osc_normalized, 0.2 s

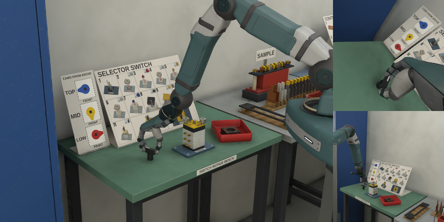R 498 -370 42, 0 0 -100, 74 -67 0, 33, tips 15 22 124, 24 71 126, 6 70 125. Base. Camera 698 1120 757, -16 -92 -36, -99 17 0

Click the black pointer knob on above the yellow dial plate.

[0.002, -0.004, 0.045, 0.000, 0.000, 0.000, 0.62, 0.000, 0.000, 0.000, 0.000, 0.000, 0.000, 0.000, 0.000, 0.000, 0.000, 0.000, 0.000]
